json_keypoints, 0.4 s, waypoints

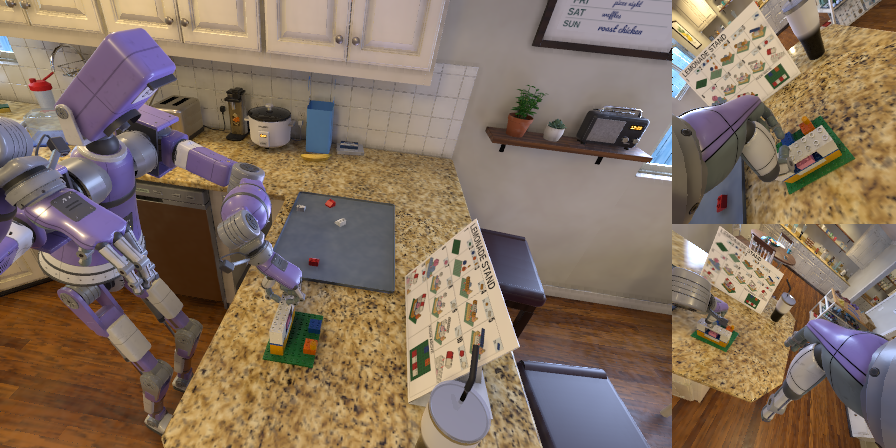R 382 -334 388, 0 0 -100, 100 0 0, 96, tips 15 -12 123, 21 106 124, 4 106 125, -13 107 122. L 569 -108 126, -1 0 -100, -100 -9 1, 5, tips 17 -32 106, 18 -61 108, 7 -44 74, -10 -40 66. Base. Camera 781 -641 782, -15 80 -58, 97 24 8
{"right": {"points": [381.4, -334.6, 508.5, 323.7, -334.5, 388.3, 439.7, -334.4, 388.7], "thumb": [14.9, -12.1, 123.1], "index": [21.1, 105.7, 124.2], "middle": [4.0, 106.3, 125.3], "ring": [-12.5, 106.7, 121.6]}, "left": {"points": [570.2, -108.6, 245.6, 556.7, -109.3, 125.7, 581.4, -107.2, 125.5], "thumb": [17.3, -32.4, 106.1], "index": [18.2, -60.9, 107.7], "middle": [6.6, -43.6, 73.7], "ring": [-9.8, -40.2, 66.2]}, "base": [0.0, 0.0, 0.000]}

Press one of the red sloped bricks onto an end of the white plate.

{"right": {"points": [381.4, -334.6, 508.2, 323.7, -334.4, 388.1, 439.7, -334.4, 388.4]}, "left": {"points": [568.2, -10.8, 250.2, 549.7, -4.5, 129.8, 590.0, -20.5, 130.6], "thumb": [16.6, -20.0, 106.1], "index": [16.1, -73.4, 107.7], "middle": [6.6, -43.7, 73.8], "ring": [-9.8, -39.7, 65.4]}, "base": [0.0, 0.1, 0.000]}
